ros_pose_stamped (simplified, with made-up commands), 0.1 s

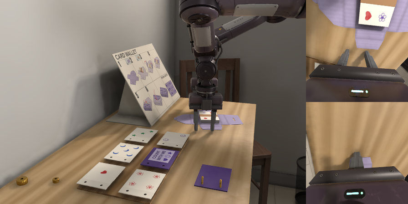R 577 -18 18, 0 0 -100, -76 -65 0, 0. L 430 189 18, 0 0 -100, -76 -65 0, 46. Base. Camera -109 1010 406, 66 -69 -29, -72 -69 -1
right_pose: {position: {x: 0.5768, y: -0.0183, z: 0.0176}, orientation: {x: -0.909, y: 0.418, z: 0.003, w: 0.001}}
right_gripper: {position: 0.0000}
left_pose: {position: {x: 0.4304, y: 0.1888, z: 0.0176}, orientation: {x: -0.907, y: 0.421, z: 0.000, w: 0.000}}
left_gripper: {position: 0.0464}
base: {forward: 0.0000, left: 0.0000, turn_left: 0.000}

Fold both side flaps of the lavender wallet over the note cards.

right_pose: {position: {x: 0.5749, y: -0.0162, z: 0.0084}, orientation: {x: -0.909, y: 0.417, z: 0.002, w: 0.001}}
left_pose: {position: {x: 0.4315, y: 0.1866, z: 0.0085}, orientation: {x: -0.906, y: 0.423, z: 0.000, w: 0.000}}
base: {forward: 0.0001, left: 0.0000, turn_left: 0.000}
